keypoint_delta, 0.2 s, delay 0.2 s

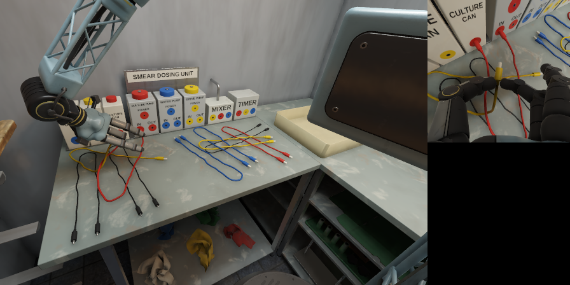R -338 436 618, 21 80 57, 97 -14 -18, 6, tips 0 -17 160, 30 94 176, 0 12 161, -30 108 171. Camera 1332, 4 56 83, 100 -7 0

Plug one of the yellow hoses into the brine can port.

R485520514439500497426502518t500527480i500499500m500462468r500500500
